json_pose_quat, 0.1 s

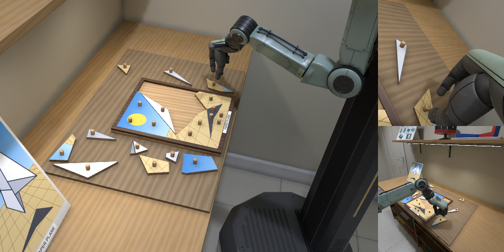R 368 -284 81, 0 0 -100, 21 -98 0, 14, tips 19 33 149, 21 79 150, 8 52 89, -13 48 79. Base. Camera 624 994 895, -11 -76 -64, -99 7 8
{"arm": {"position": [0.368, -0.284, 0.081], "rotation": [0.000, -0.994, -0.107, -0.002], "gripper": 0.014, "thumb": [0.019, 0.033, 0.149], "index": [0.021, 0.079, 0.150], "middle": [0.008, 0.052, 0.089], "ring": [-0.013, 0.048, 0.079]}, "base": [0.000, 0.000, 0.000]}

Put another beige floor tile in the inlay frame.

{"arm": {"position": [0.368, -0.284, 0.080], "rotation": [-0.001, -0.994, -0.108, 0.000], "thumb": [0.020, 0.033, 0.149], "middle": [0.008, 0.052, 0.090], "ring": [-0.013, 0.049, 0.078]}}
